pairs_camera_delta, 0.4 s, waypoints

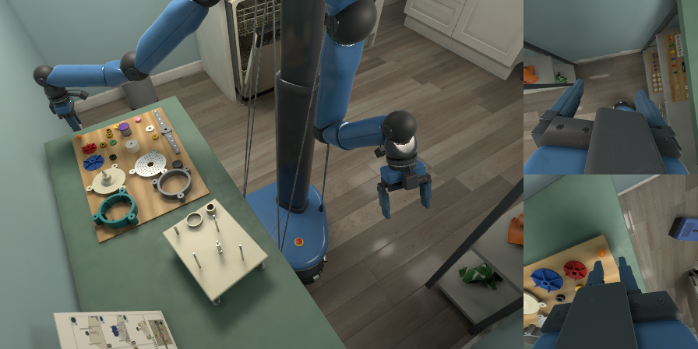R -734 -197 1313, 4 63 77, -31 -73 61, 30. L 372 85 856, 25 87 42, -96 26 2, 94. Base. Camera 930, -4 -63 -78

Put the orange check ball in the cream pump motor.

R: position x=+2 y=+26 z=-7 rotation rx=+0.0 ry=-1.1 rz=-1.4 | L: position x=+0 y=+0 z=+0 | base forward=+0 left=+0 turn_left=+0.0
